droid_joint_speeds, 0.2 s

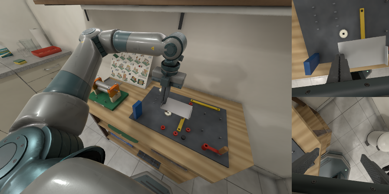R joints 73 81 -51 127 -78 109 -88, 405 -446 184, 0 0 -100, -69 -72 0, 128. L joints 103 35 -87 124 -76 93 89, 472 126 185, 1 0 -100, -1 -100 0, 2. Torso joints 618. Base. Head 29 44. Camera 126 38 547, 63 35 -70, 49 -87 0

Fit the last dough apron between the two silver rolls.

[0.00, 0.00, 0.00, -0.01, 0.00, 0.01, 0.00, 0.00, 0.18, 0.67, 0.09, 0.40, 0.25, 0.10, -0.24, 1.00, -0.003, 0.000, 0.000, 0.00, 0.00, 0.00]
